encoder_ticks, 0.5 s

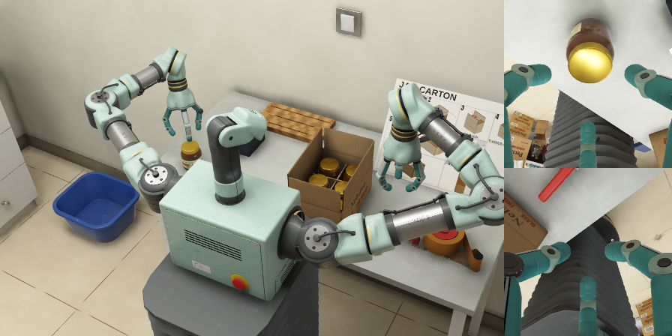R joints 122 62 -85 124 -110 138 -4, 330 -292 301, 0 0 -100, -94 -34 0, 40, tips 0 -28 146, 24 14 147, -24 14 147. L joints 102 66 -99 84 -116 123 -39, 453 444 141, -17 -16 -97, 95 -27 -13, 79, tips 0 48 147, 41 -24 146, -41 -24 146. Torso joints 302. Base. Camera -826 -604 1380, 64 41 -65, 48 -87 -7
3441,2752,1086,3460,797,3623,1997,40,0,-28,146,24,14,147,-24,14,147,3204,2794,926,3000,725,3444,1610,79,0,48,147,41,-24,146,-41,-24,146,302,0,0,2048

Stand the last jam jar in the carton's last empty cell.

3441,2752,1086,3460,797,3623,1997,40,0,-28,147,24,14,147,-24,14,147,3100,2795,949,3004,751,3331,1660,58,0,35,147,30,-18,146,-29,-17,147,302,0,0,2048
